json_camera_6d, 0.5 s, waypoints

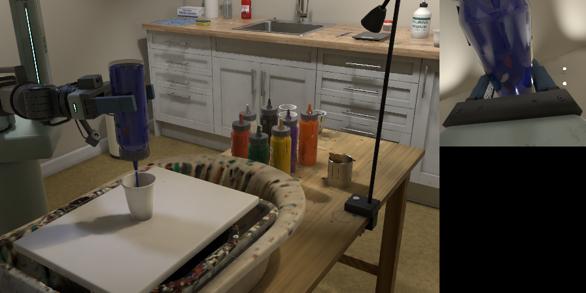R -150 -90 886, 94 -1 -35, 32 -38 87, 65. Camera 703, -3 -92 -39
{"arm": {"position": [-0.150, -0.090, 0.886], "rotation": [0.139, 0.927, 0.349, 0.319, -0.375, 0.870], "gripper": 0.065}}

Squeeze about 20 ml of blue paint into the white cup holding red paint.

{"arm": {"position": [-0.150, -0.091, 0.886], "rotation": [0.144, 0.925, 0.353, 0.317, -0.381, 0.868], "gripper": 0.056}}
